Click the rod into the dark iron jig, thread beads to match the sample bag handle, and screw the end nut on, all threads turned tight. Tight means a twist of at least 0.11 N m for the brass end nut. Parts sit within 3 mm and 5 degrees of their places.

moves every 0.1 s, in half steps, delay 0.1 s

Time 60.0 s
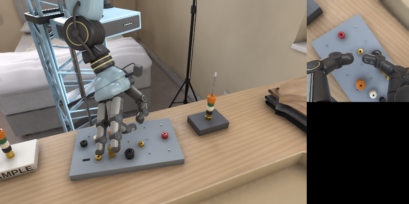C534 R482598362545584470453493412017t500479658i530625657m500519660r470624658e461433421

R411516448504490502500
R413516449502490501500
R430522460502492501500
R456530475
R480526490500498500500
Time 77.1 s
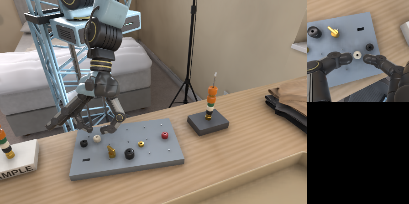C534 R456605367490586450401495512021t500476658i530623659m500521660r470625657e499442440

R498518499
R498522499
R498518499t500502500i500502498m500498500
R500512500t500505500m500495500
Rm500495500
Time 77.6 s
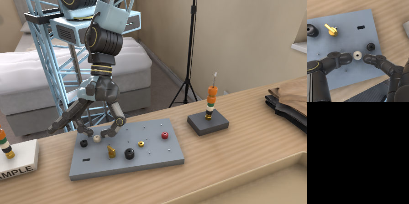C534 R456609366489586450401495512019t500477658i530622659m500520660r470625657e501447437

Rt500504500m500495500
R499500502t500504500m500495500
Rt500500499m500498498r500499501
Rt500501498i500500499m500495497r500495504
R500498500t500503497i500496503m500492495r500493506
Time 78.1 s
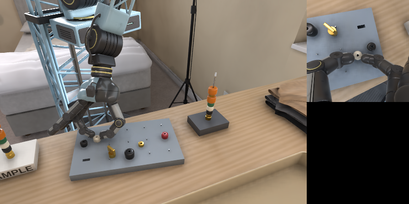C534 R456609367489586450401495512013t500480658i530622660m500516660r470625657e501447437

R500480500i500493506r500493506
R506458502500496500500t500505497i500494505r500492506
R525438508500488500500i500495503r500492506e468438550
R548430516500480500500i500496503r500492506e468432567
R572438526500476500500i500498502m500492497r500492505e477438577
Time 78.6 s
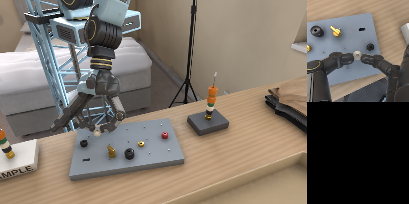C534 R459599368492586449400495506012t500480658i530609670m500516660r470613666e495435446

R586450532500476500500r500492505e486452581
R595456533500478500500r500493504e488458580
R596454534500478500500i500498501m500492496r500493504e484460576
R597454532500476500500i500496502r500494503e480462570
R597456532500476500500e476466564
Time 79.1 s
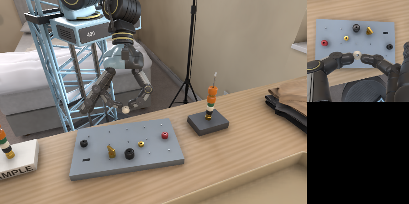C534 R483586376503586449401495485012t500480658i530607671m500516661r470602673e491424467

R596456534500476500500i500495502r500496502e472468558
R595456533501476498500i500495503r500496501e468470552
R596456534501476498500i500494503r500497501e464472544
R596456534502476501500i500495502r500498501e464474535
R596454534502476501500
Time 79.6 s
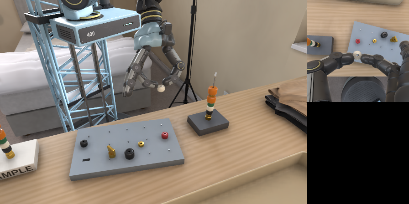C534 R509574386514586451407495464012t500480658i530599675m500516661r470596676e483417481

R595456531500476500500t500505498i500497501
R597460527501478498500
R595466522501480498500
R580480510501486498500
R561494499
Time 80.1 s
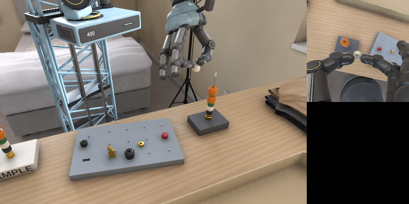C534 R534564393523586454416494447012t500480658i530595676m500516660r470595676e478413483

R535502495
hold
R500500500
hold
R501500498
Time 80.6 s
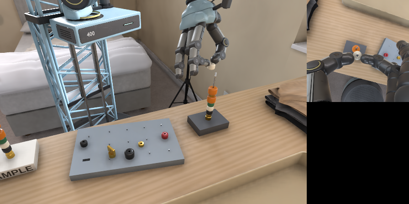C534 R540564393524586455416495445012t500480658i530595676m500516660r470595676e480415482

R507500488
R514502478
R512506477
R508506486
R502506494
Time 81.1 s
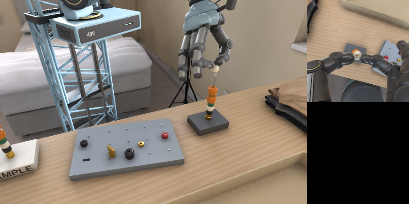C534 R542564389524586455416495445012t500480658i530595676m500516660r470595676e482416478

R501510498
R500518500
R500526500
R500536500
R498546499
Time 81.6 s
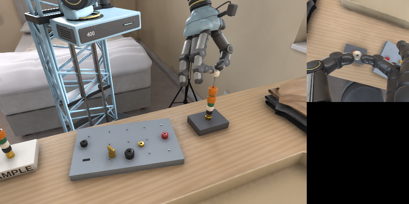C534 R543569388524586455416495445012t500480658i530595676m500516660r470595676e487419477

R500542500
R499530502t500504498m500494497
R499516502t500501499m500498499
R498508499t500499500m500501500
hold
